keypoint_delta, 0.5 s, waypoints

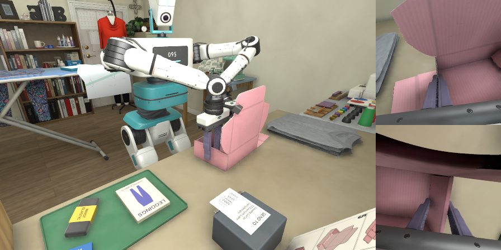R 91 397 645, 1 100 2, -70 2 -72, 44. L 257 389 784, 46 68 -57, -77 0 -63, 2. Base. Camera 1213, 0 40 92, 100 0 0

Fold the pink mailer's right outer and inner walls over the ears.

R494511493462502462524498525 L502512499502505506495505501 B500500500
